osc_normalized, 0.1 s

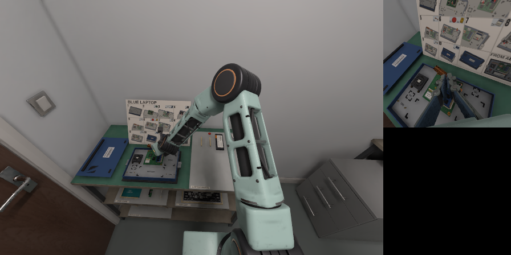R 527 362 100, 54 43 -72, 62 -78 0, 3. Base. Head 2 43. Camera 3 138 753, 73 3 -68, 3 -100 0

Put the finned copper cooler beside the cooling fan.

[-0.001, 0.035, 0.000, 0.000, 0.000, 0.028, 1.00, 0.000, 0.000, 0.000, 0.000, 0.000]
